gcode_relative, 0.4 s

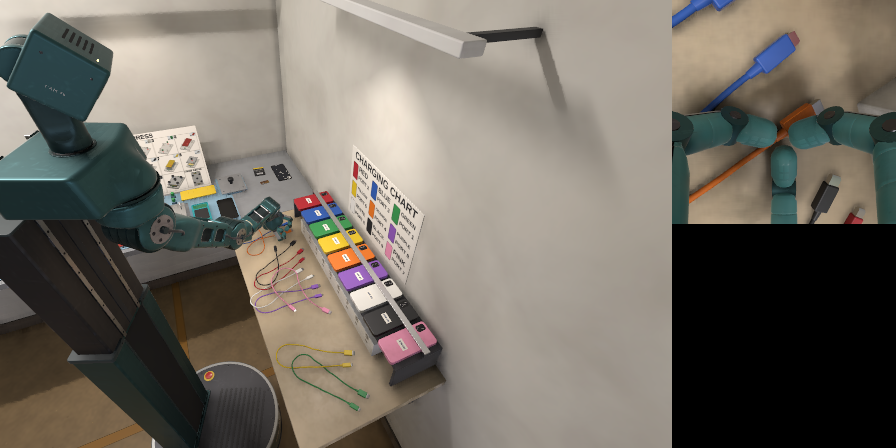R 299 552 4, 41 25 -88, 82 -52 23, 11, tips 0 -15 136, 11 6 135, -12 7 136. Base. Camera 445 -524 1016, 5 74 -67, 100 -4 3

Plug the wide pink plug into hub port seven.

G91 G1 X-1.5 Y-1.6 Z3.3 A0.0 B0.0 C0.0 S16.1
M100 (thumb) 0.0 1.2 -0.1
